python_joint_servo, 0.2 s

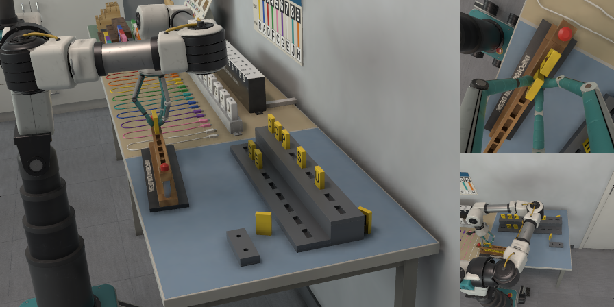R joints 95 19 -92 114 -85 88 -82, 336 56 134, -6 1 -100, 100 -7 -6, 8, tips 0 -13 199, 6 7 197, -6 7 197. Torso joints 328. Base. Camera 141 -1666 813, 21 89 -42, 97 -25 -6
arm.servo_j([1.666, 0.333, -1.598, 1.982, -1.488, 1.527, -1.428])
arm.gripper.move(0.008)
arm.move_thumb(0.000, -0.013, 0.199)
arm.move_index(0.006, 0.007, 0.197)
arm.move_middle(-0.006, 0.007, 0.197)
torso.move(0.328)
base.move(0.000, 0.000, 0.000)

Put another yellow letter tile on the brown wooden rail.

arm.servo_j([1.656, 0.332, -1.606, 1.982, -1.502, 1.520, -1.428])
arm.gripper.move(0.000)
arm.move_thumb(0.000, -0.001, 0.195)
arm.move_index(-0.002, -0.003, 0.193)
arm.move_middle(0.000, -0.002, 0.194)
